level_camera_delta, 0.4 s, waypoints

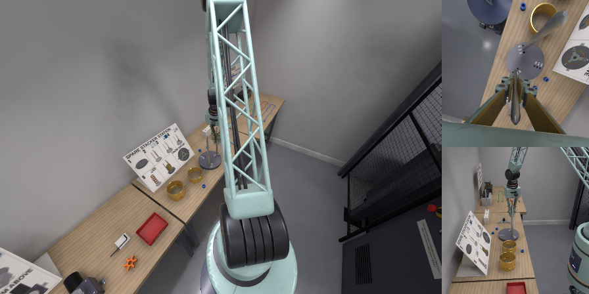R -30 716 803, 0 100 1, -94 0 33, 11. Camera 908, 0 70 72, 100 0 0

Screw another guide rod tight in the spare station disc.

R500500500500577500489
